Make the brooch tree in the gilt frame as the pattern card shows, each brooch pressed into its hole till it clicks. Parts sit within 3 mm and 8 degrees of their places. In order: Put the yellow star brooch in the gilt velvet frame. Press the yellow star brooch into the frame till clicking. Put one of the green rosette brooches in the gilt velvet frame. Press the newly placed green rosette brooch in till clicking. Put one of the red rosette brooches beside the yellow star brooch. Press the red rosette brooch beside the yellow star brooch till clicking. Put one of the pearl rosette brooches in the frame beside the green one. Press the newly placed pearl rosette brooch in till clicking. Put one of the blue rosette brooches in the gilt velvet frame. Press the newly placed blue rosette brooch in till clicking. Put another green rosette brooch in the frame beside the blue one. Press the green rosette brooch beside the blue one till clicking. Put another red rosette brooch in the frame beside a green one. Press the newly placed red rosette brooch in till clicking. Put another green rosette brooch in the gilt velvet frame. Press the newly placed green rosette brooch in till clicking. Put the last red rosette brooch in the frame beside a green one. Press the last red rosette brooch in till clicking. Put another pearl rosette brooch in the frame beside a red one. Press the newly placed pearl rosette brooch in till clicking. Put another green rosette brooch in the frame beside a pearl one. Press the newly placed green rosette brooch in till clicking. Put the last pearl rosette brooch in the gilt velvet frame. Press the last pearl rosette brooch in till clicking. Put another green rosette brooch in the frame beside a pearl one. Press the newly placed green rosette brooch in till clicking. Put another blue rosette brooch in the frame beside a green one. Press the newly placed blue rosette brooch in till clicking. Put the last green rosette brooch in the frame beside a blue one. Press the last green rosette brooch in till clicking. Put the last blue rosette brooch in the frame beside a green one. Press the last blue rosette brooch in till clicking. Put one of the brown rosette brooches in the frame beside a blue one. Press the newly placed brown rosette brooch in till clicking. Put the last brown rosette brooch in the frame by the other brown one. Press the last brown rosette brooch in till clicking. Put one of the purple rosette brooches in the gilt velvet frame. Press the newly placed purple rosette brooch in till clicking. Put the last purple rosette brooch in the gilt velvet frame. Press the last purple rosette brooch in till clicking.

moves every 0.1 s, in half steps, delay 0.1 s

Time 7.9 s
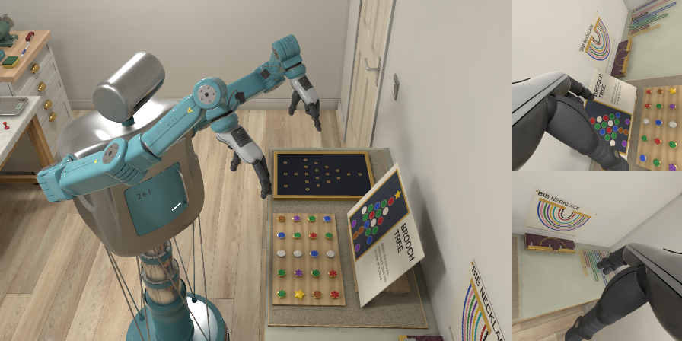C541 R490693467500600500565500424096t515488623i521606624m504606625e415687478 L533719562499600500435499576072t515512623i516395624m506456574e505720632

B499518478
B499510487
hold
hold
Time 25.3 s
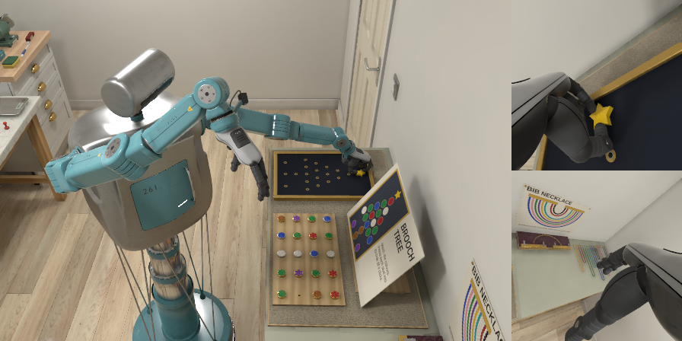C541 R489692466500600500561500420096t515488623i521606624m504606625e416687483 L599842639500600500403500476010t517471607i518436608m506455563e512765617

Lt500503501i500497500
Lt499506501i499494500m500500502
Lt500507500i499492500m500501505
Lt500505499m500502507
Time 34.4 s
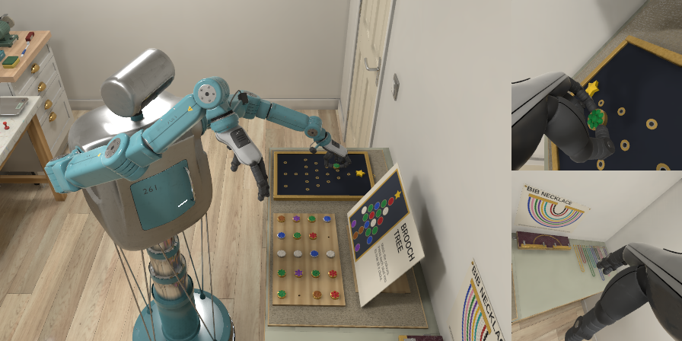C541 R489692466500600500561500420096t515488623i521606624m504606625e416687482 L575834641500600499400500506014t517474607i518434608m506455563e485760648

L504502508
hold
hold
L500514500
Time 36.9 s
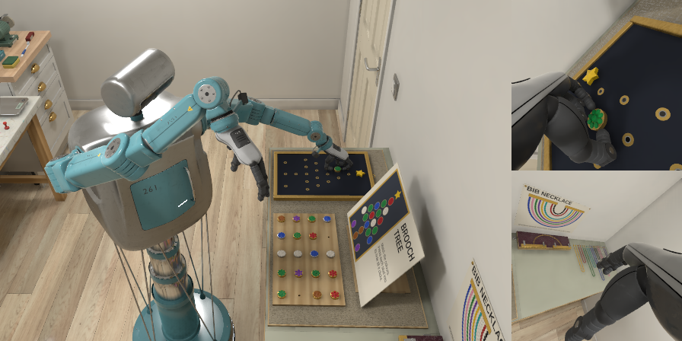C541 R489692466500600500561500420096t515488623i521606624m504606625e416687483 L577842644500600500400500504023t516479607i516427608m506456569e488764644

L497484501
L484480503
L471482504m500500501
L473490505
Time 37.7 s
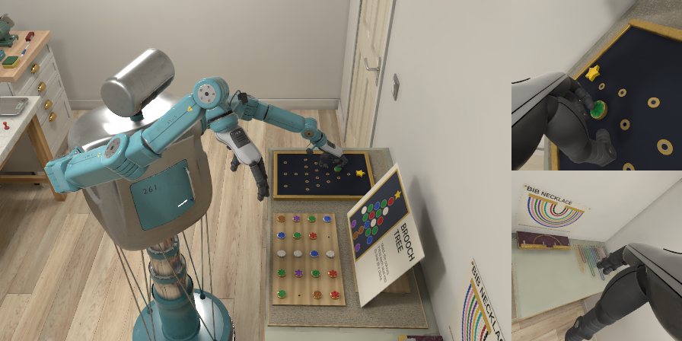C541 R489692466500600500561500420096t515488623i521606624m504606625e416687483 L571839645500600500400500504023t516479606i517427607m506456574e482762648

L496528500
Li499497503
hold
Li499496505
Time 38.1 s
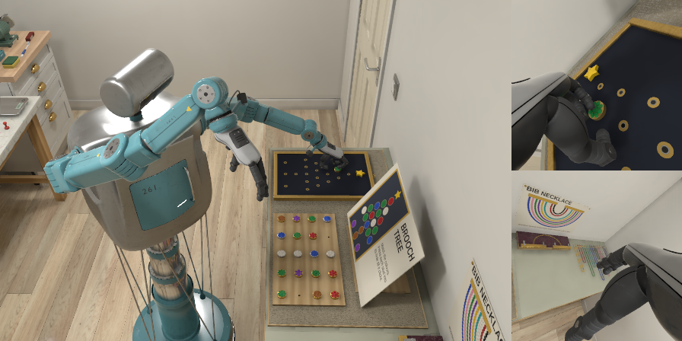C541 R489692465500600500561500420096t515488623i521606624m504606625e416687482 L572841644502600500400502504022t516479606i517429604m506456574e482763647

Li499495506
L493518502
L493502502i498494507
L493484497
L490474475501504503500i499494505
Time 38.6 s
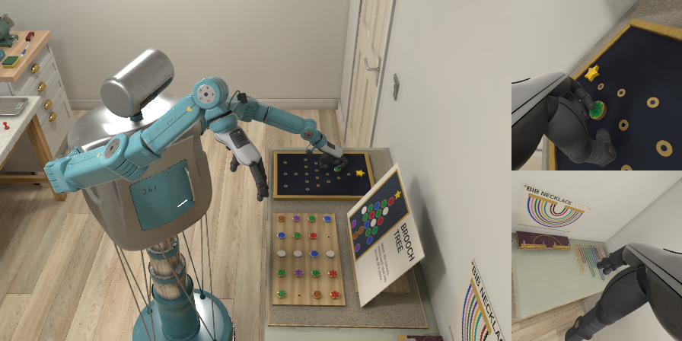C541 R489693465500600500561500420096t515488623i521606624m504606625e416687482 L571839644501600500400501504024t516479606i516425610m506456574e481762648

L485470448499508502500i500498501
L478476417499510502500i501502497
L474488398500512500500i501504496
L475496390500512500500e495518492
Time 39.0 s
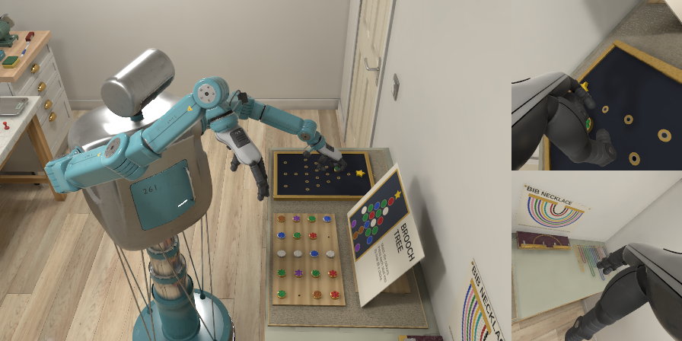C541 R489692466500600500561500420096t515488623i521606624m504606625e416687483 L568834631500600500400500509024t516480607i516425610m506456574e478761650

L477500391499512502500e501522485
L477500389499512502500e505528481
L477500389500512500500
L480500388500514500500
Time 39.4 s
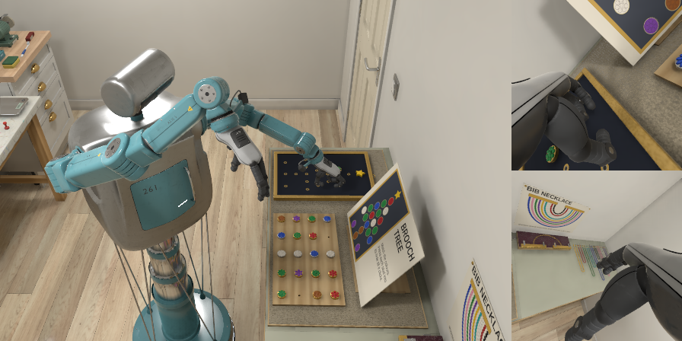C541 R489693466500600500561500420096t515488623i521606624m504606625e416687483 L563834607500600500402500518023t516480607i517426608m506456574e477767647

L482500389500514500500
L484500389499512502500
L484500389497512501500
L486500390498514499500
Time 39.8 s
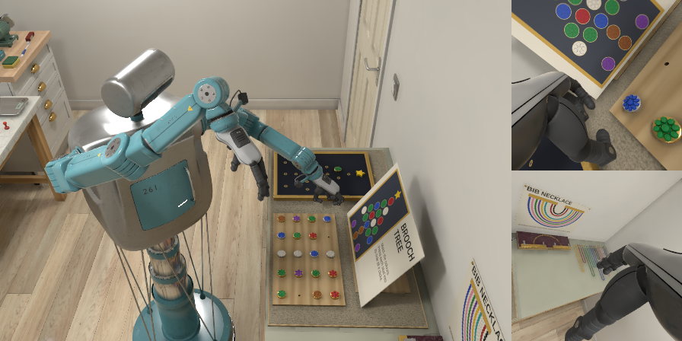C541 R489692466500600500561500420096t515488623i521606624m504606625e416687483 L559834583500600501404500527023t516480607i517426608m506456574e481774640

L486500388500514500500
L486500388500512500500
L488500389500512500500
L491500388498512499500
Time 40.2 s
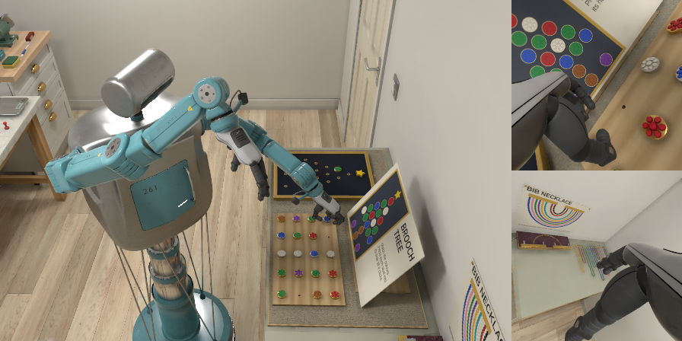C541 R489692466500600500561500420096t515488623i521606624m504606625e416687483 L556834559500600501407500536023t516480607i517426608m506456574e488781628

L493498388498512499500
L493500388499512502500
L495500387499514502500
L495500387498514499500
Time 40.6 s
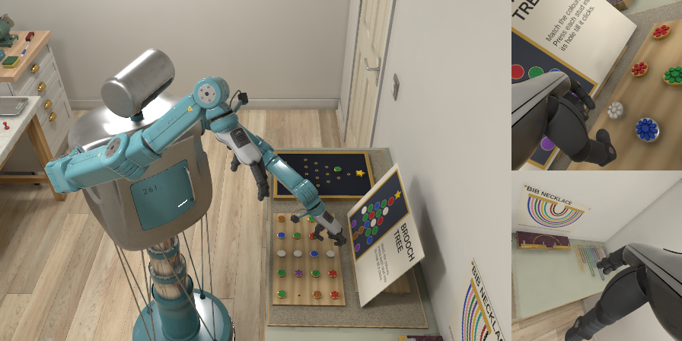C541 R489692466500600500561500420096t515488623i521606624m504606625e416687483 L554834534500600500411499545023t516480607i517426608m506456574e494786610

L497500388498512499500
L499500389500512500500
L499500389500512500500
L501504389498512499500
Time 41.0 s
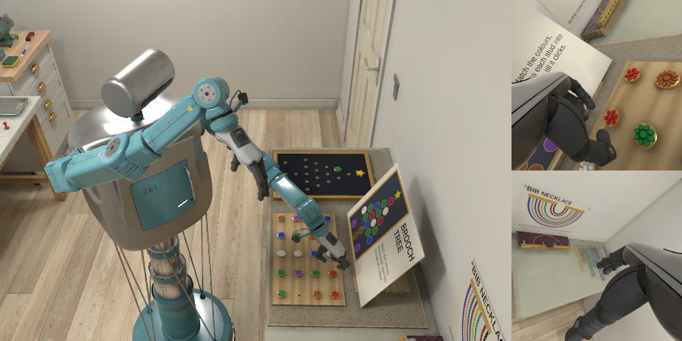C541 R489692466500600500561500420096t515488623i521606624m504606625e416687483 L554834510500600501415499553023t516480607i517427608m506456574e498788590

L503512394498512499500
L502522420498510499500
L501526451498508499500
L500520478
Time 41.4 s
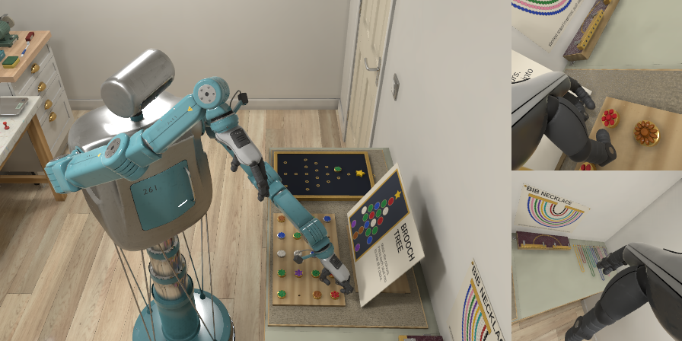C541 R489693465500600500561500420096t515488623i521606624m504606625e416687483 L554838490500600500420499560023t516479607i517427608m506456574e499784569

hold
hold
hold
hold
hold
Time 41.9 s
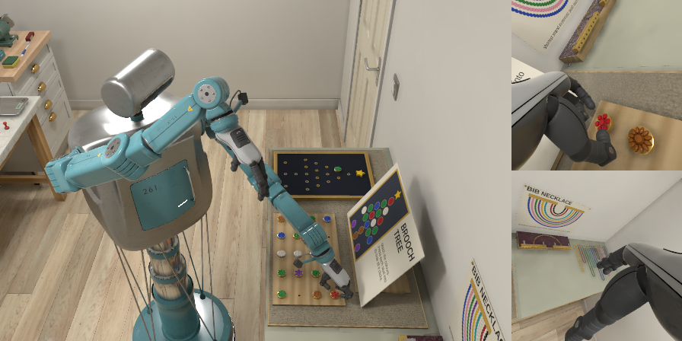C541 R489692466500600500561500420096t515488623i521606624m504606625e416687483 L554839489500600500420500561023t516479607i517427608m506456574e499784566

L503516499t501497500i501505500
L503532499
L501528498
L500516500t500497500i500505500
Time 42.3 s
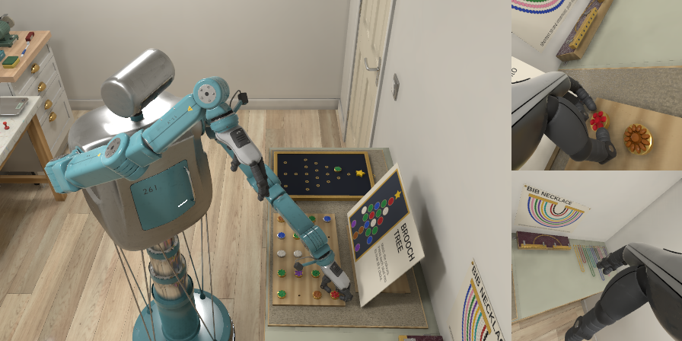C541 R489692466500600500561500420096t515488623i521606624m504606625e416687483 L555844488500600500420500560019t517477607i518431608m506456574e499784565

Lt500497500i500505500
hold
Lt500501500i500501500
Lt500499499i500502499m500500499
Lt501497498i501504498m500500497
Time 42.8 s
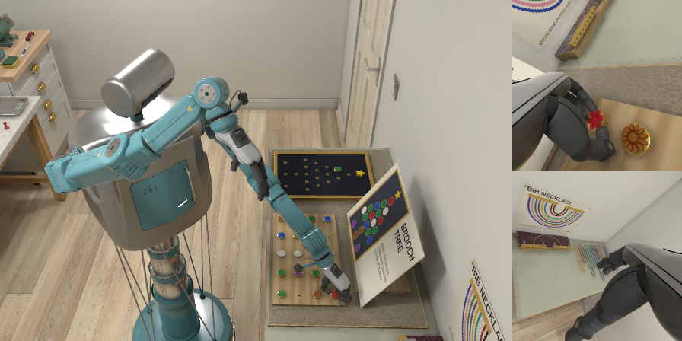C541 R489692466500600500561500420096t515488623i521606624m504606625e416687483 L555844488500600499420500561016t517476607i517434608m506456574e498784565

Lt501495498i501505498
Lt500495498i501506498m500500497
L500494500t500495499m500500497
L500486500m500500497
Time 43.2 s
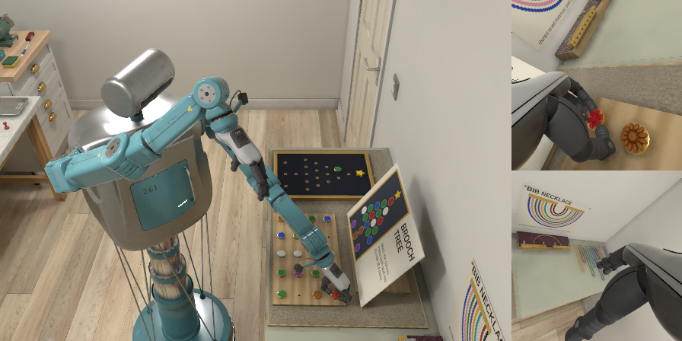C541 R489692466500600500561500420096t515488623i521606624m504606625e416687483 L555844488500600500420500560014t517474606i518434607m506456571e498784565

L501474498m500500497
L500470500
L500466500m500500497
L499468504
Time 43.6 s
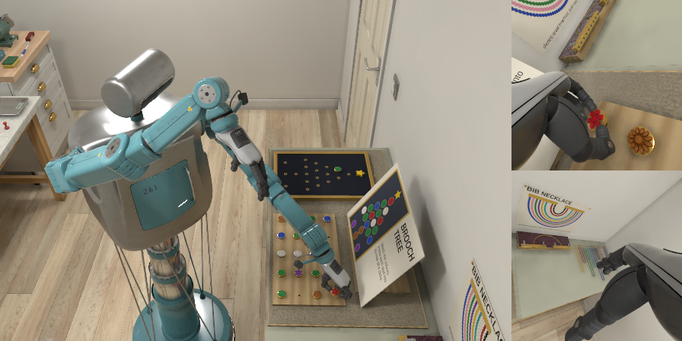C541 R489692466500600500561500420096t515488623i521606624m504606625e416687483 L555839488500600500420500561014t517474607i517434607m506456568e499784566

L490474526501492498500
L482484555500484500500i501507498m500500497
L474492580502478501500e485526575
L473496595502474501500
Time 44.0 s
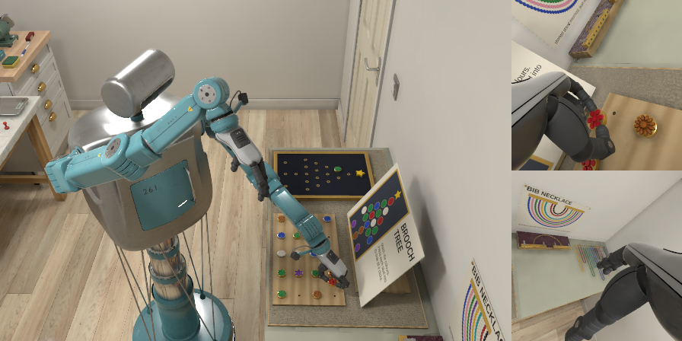C541 R489693465500600500561500420096t515488623i521606624m504606625e416687483 L552834496500600500416500554014t517474607i517434608m506456565e498786573

L473500601500472500500m500499499
L476502604500472500500
L482502606502474501500
L488500607502472501500
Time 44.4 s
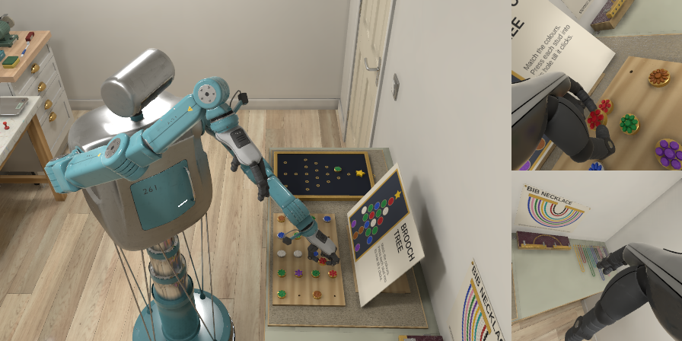C541 R489693466500600500561500420096t515488623i521606624m504606625e416687483 L546834521501600500406501534015t517474607i517434608m506455563e491792596

L492500606499472502500
L499502606500472500500
L503502606502472501500
L507500607502472501500e477486566
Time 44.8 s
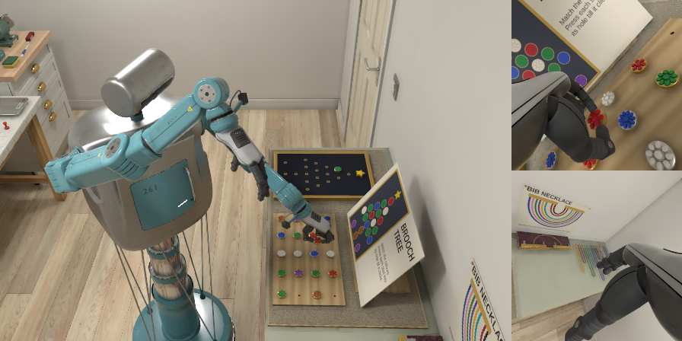C541 R489693466500600500561500420096t515488623i521606624m504606625e416687483 L545834541500600499401501516015t517474607i517434608m506455563e485792608

L512500605502474501500
L516502604502474501500
L521500604502472501500
L526500602500472500500
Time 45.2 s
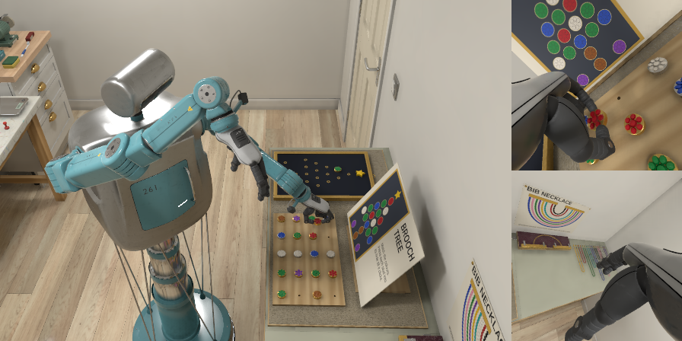C541 R489692466500600500561500420096t515488623i521606624m504606625e416687483 L548834564500600500400500496015t517474607i517434608m506455563e480789621

L533500600501472498500
L535500601503472499500e491482531
L540500598502474501500
L543500595500474500500
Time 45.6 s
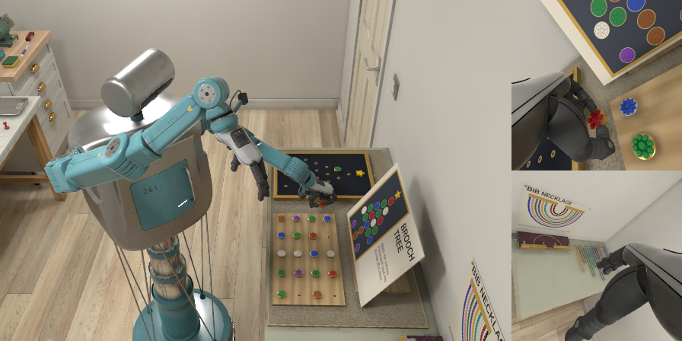C541 R489692466500600500561500420096t515488623i521606624m504606625e416687483 L555834586500600500403500475015t517474607i517434608m506455563e476785629

L546500594500472500500
L550500594502472501500
L556500591503472499500e526486503
L556500589501472498500
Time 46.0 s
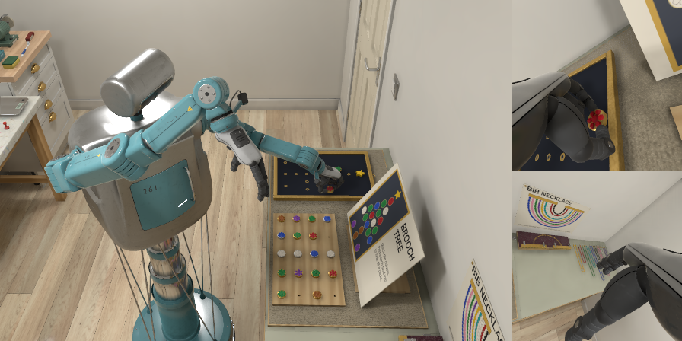C541 R489693466500600500561500420096t515488623i521606624m504606625e416687482 L567834609500600500411500454015t517474607i517434608m506455563e480782632

L559498588501474498500
L560500584501474498500
L563500583501472498500
L563502577502474501500
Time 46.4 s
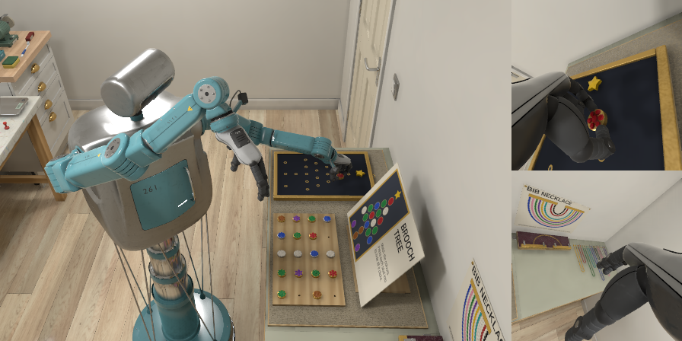C541 R489692466500600500561500420096t515488623i521606624m504606625e416687482 L578834625500600499421500439015t517474607i517434608m506455563e486780630

L552504562502480501500t499496498
L536506541503486499500
L518504522
L506500507501498498500
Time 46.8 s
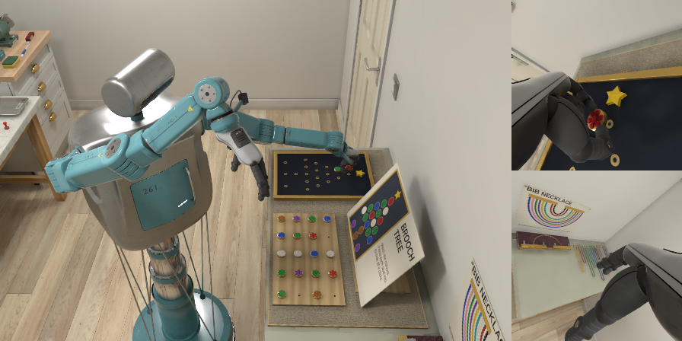C541 R489693466500600500561500420096t515488623i521606624m504606625e416687482 L588835637499600500430499429015t517474607i517434608m506455563e497775626

hold
hold
L501516498
L501528498
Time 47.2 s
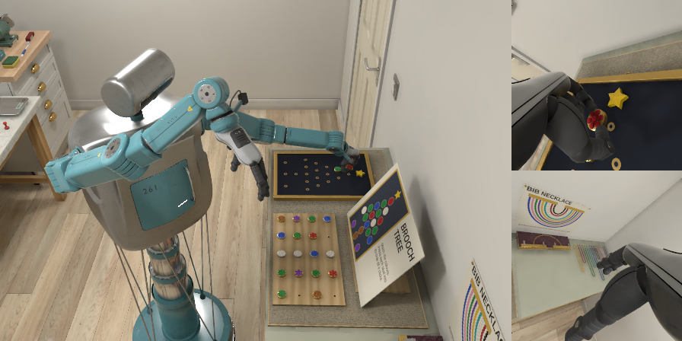C541 R489692466500600500561500420096t515488623i521606624m504606625e416687483 L588835638500600500430500428015t517474607i517434608m506455563e498775625

L499528497
L499522497
L500518500
L500514500
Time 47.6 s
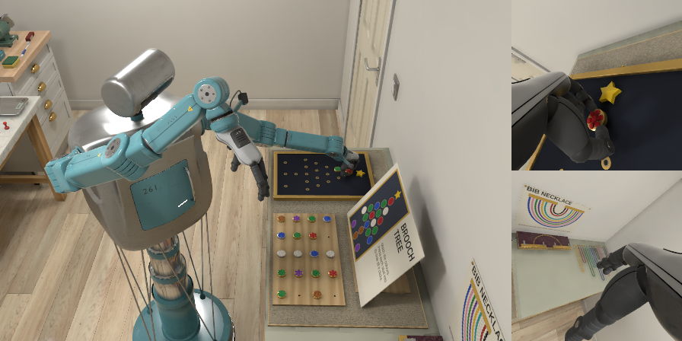C541 R489692466500600500561500420096t515488623i521606624m504606625e416687483 L588841637500600500430500428015t517474607i517434608m506455563e499776623

hold
hold
hold
L500502500t500498499i501504499
Lt501500500i500501500
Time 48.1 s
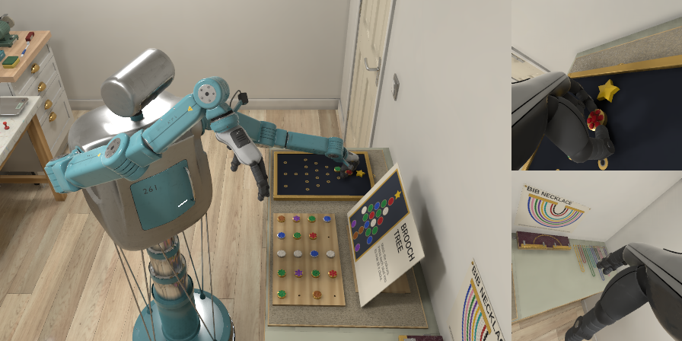C541 R489692466500600500561500420096t515488623i521606624m504606625e416687483 L588842637500600500430500428014t517474607i517434608m506455563e499776622

Lt500501500i500499500
Lt500502500i500498500
Lt500503500i500498499
Lt499504500i499497499
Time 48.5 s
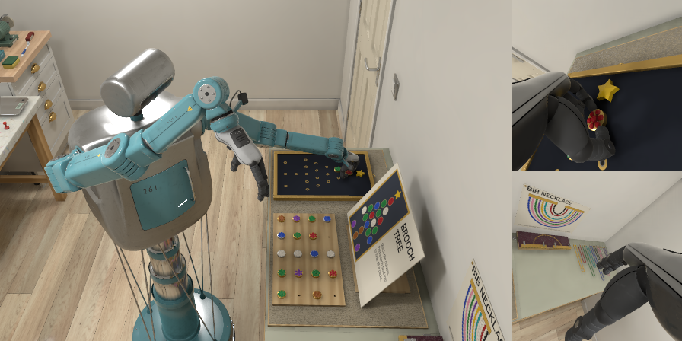C541 R489692466500600500561500420096t515488623i521606624m504606625e416687483 L588842637500600500430500428017t517475607i517432608m506455563e499776622

Lt499505500i499494500m500501504
Lt499503499i499495500m500502507
Lt500501499m500502508
Lm500500506
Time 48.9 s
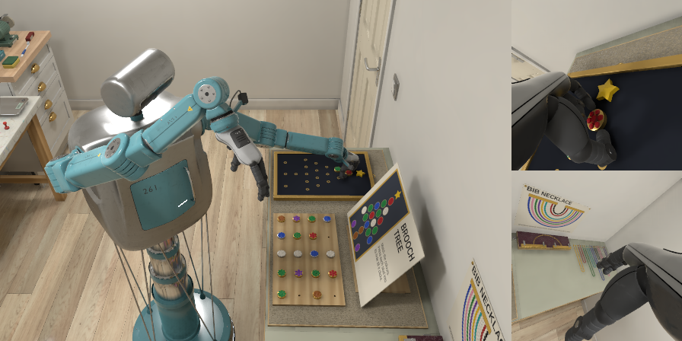C541 R489692466500600500561500420096t515488623i521606624m504606625e416687483 L588842637500600500430500428023t516480607i516427608m506457568e499776622

L500494500m500499505
L500488500
L493482495
L482480485i500501500e480502520
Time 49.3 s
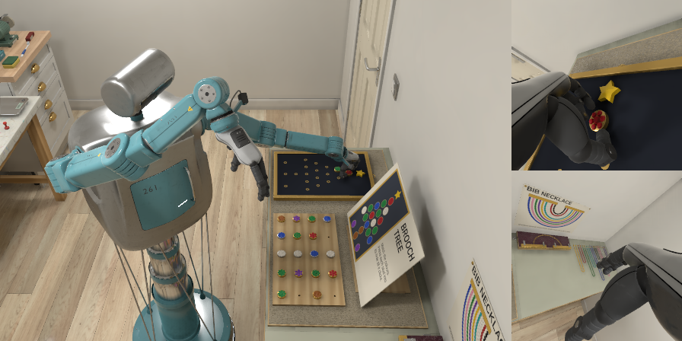C541 R489692466500600500561500420096t515488623i521606624m504606625e416687483 L588841637500600500430500428024t516480606i516426608m506456574e499776622

L477486483e478506519
L480496486e481508510
L488508491e491508501
L495520496e500506494
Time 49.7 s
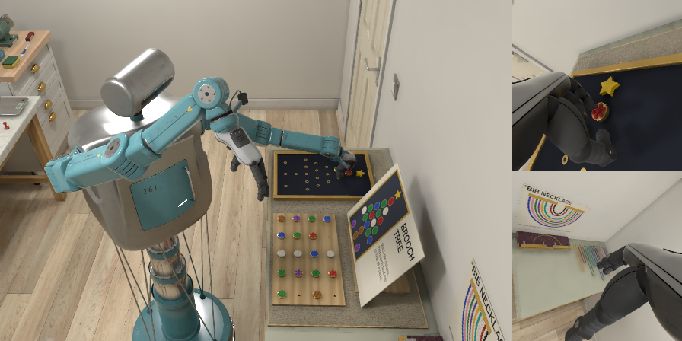C541 R489692466500600500561500420096t515488623i521606624m504606625e416687482 L584839634501600500430500428023t516480606i516427608m506456574e494777626

L498526499e504506491
L498528499i500499501e504504491
L496528499
Li499497504
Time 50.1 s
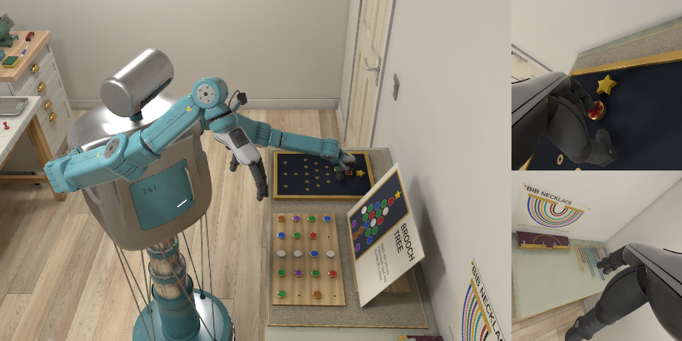C541 R489692465500600500561500420096t515488623i521606624m504606625e416687482 L584841634502600501430502428022t516480606i517429604m506456574e494778625

hold
Li499496505
Li499495506
L494512500
L494492500i498494506
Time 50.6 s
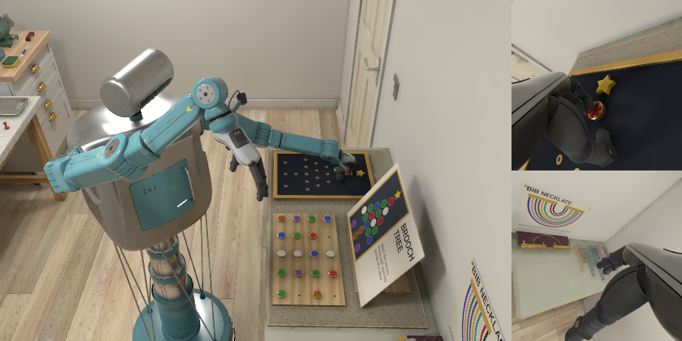C541 R489692465500600500561500420096t515488623i521606624m504606625e416687482 L584841634502600501430502428023t516480606i517429605m506456574e494778625

L488480491500506506500i498495505
L476470474499516504500i499496503
L459472450499526502500i500501499
L444482432500532500500i501503497
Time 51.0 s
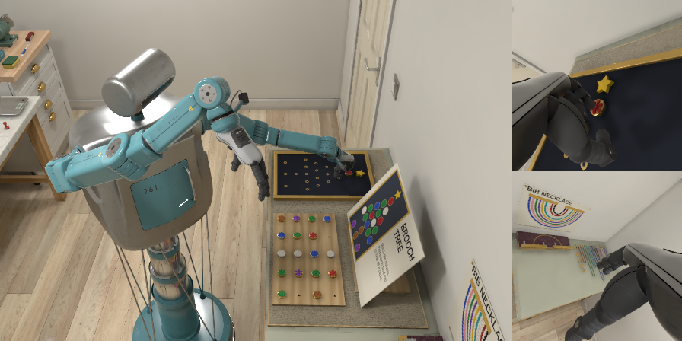C541 R489692466500600500561500420096t515488623i521606624m504606625e416687483 L579835628500600500423500436025t516480606i516423611m506456574e488779630

L441494418500536500500
L442498414499538502500i500502498e456506522
L446500411499538502500i500501499e468502518
L447502408499538502500e474502512
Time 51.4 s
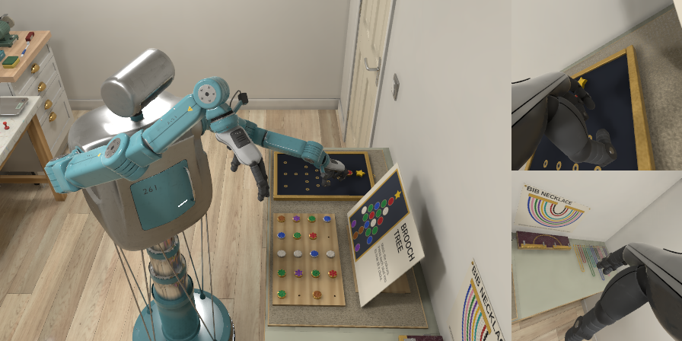C541 R489693466500600500561500420096t515488623i521606624m504606625e416687483 L568834612500600501410501457024t516480606i516426608m506456574e480781633

L452502405497540501500e483502504
L457500403497540501500e494502500
L464500401500538500500e505504493
L469500399500538500500e515504489
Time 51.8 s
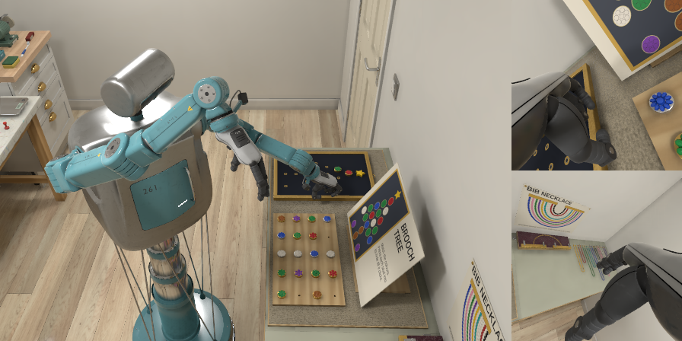C541 R489692466500600500561500420096t515488623i521606624m504606625e416687483 L558834592500600501401500484023t516480606i516427607m506456574e476781634

L474500398499538502500
L480500399497538501500
L485500396497538501500
L492500395500538500500
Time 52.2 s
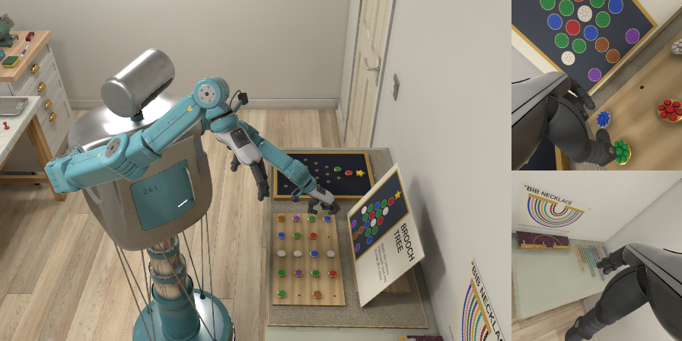C541 R489692466500600500561500420096t515488623i521606624m504606625e416687483 L553834570500600500401500513023t516480606i516427607m506456574e481782630

L501500396500538500500
L507500396497538501500
L513504398497538501500
L516510401500538500500
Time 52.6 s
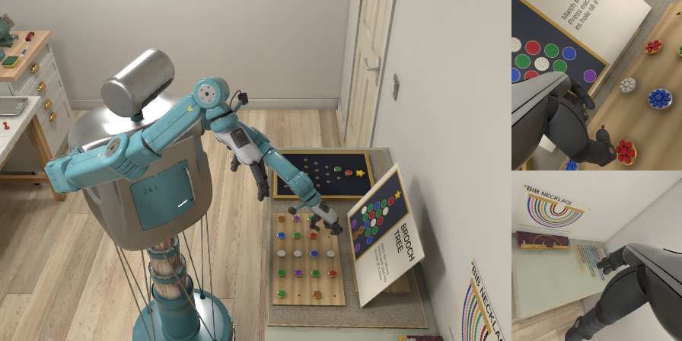C541 R489692466500600500561500420096t515488623i521606624m504606625e416687483 L553834547500600500408500540023t516480606i516427607m506456574e491784620

L517518419500532500500
L515526444498524499500
L509524469498516499500
hold
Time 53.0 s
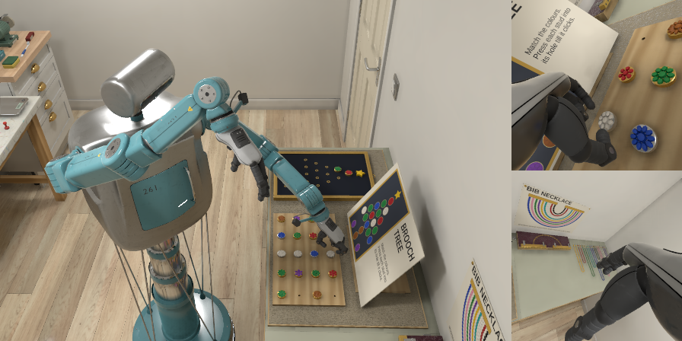C541 R489693465500600500561500420096t515488623i521606624m504606625e416687483 L556839531500600501419500559023t516480606i516427607m506456574e498784608

hold
hold
L500500500
L498510499t501497500i501505500
L496526500499500502500
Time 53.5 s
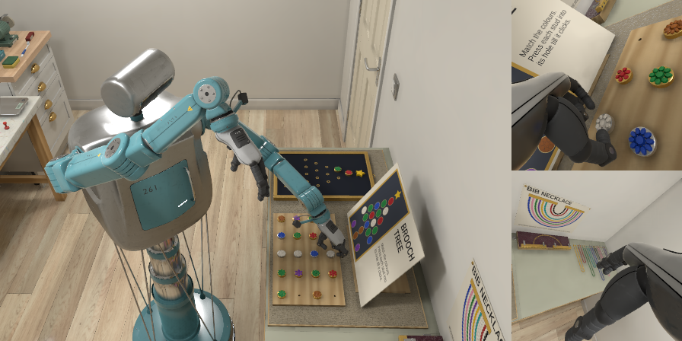C541 R489692466500600500561500420096t515488623i521606624m504606625e416687483 L557839531501600501420500560023t516480606i516427607m506456574e499784607

L497530501t501495500
L500520500i500505500
L500510500i500505500
Lt500498500
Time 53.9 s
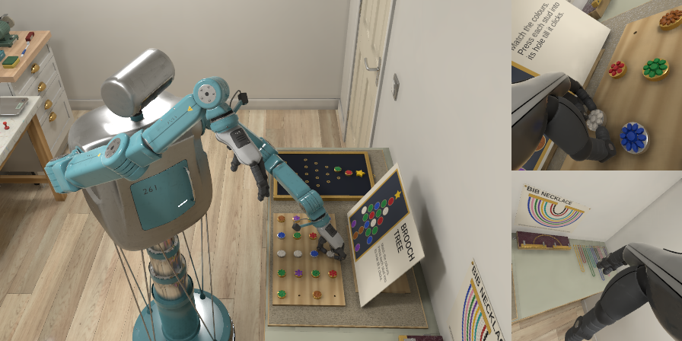C541 R489692466500600500561500420096t515488623i521606624m504606625e416687483 L556844531500600500420500560016t517475606i517432607m506456574e498785606

Lt500501500i500501500
Lt500499499i501502499m500500498
Lt500496498i501504498m500500497
Lt500496499m500500497
Lt500495499i500506499m500500497
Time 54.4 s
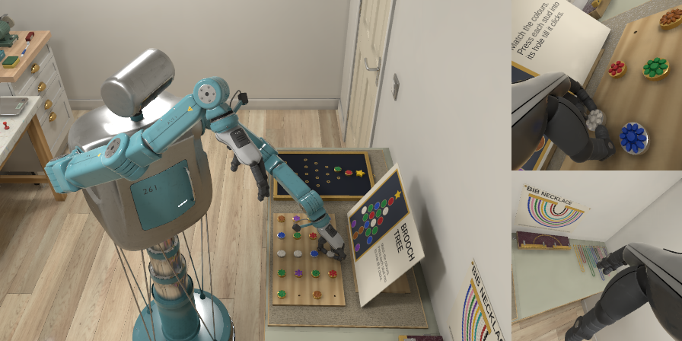C541 R489693466500600500561500420096t515488623i521606624m504606625e416687483 L556845531500600500420500560015t517474606i518434607m506456572e498785606

L498498499m500500497
L498492499i501506499m500500497
L500482500m500500497
L502472501
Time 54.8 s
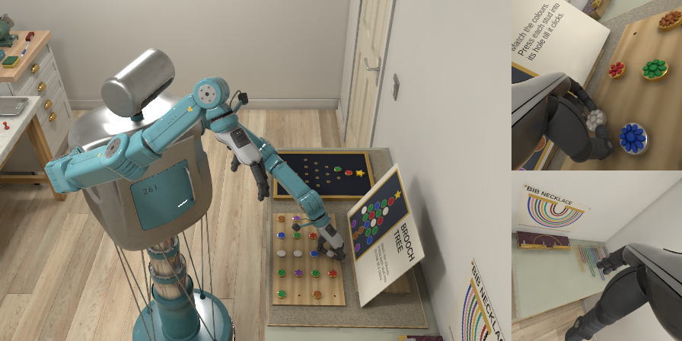C541 R489693466500600500561500420096t515488623i521606624m504606625e416687483 L556843531500600500420500560014t517474606i517434608m506456568e498785606

L500468500m500500497
L500466500
L498470516500498500500m500500497
L494480545500492500500
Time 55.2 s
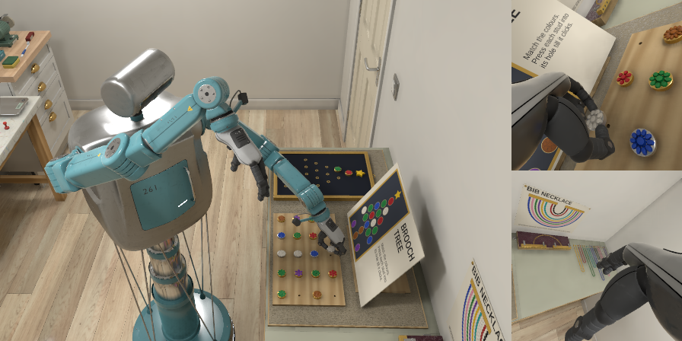C541 R489692466500600500561500420096t515488623i521606624m504606625e416687483 L556836531500600500420500560014t517474606i518434608m506456565e499784608

L490488571500488500500
L489494592500484500500m500499499
L493498604500482500500
L496500607500482500500
